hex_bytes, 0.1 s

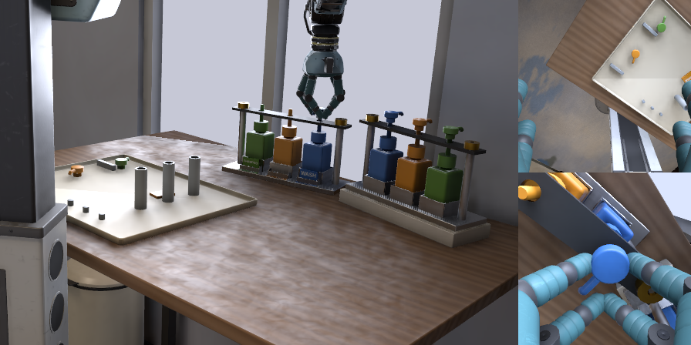R 152 305 1566, 3 100 1, 98 -3 18, 20, tips 19 -14 129, 19 22 130, -19 4 130, -19 -6 130. L -474 26 1591, 0 100 0, 100 0 -9, 112, tips 19 66 131, 19 -66 131, -19 -66 131, -19 66 131. Base. Camera 478, 2 28 96, 100 -6 0

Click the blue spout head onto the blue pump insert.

80080E7C4800800800F378008008008008008008008008008008008008067FF803800800800000800800800800800800800800800800800800800800800
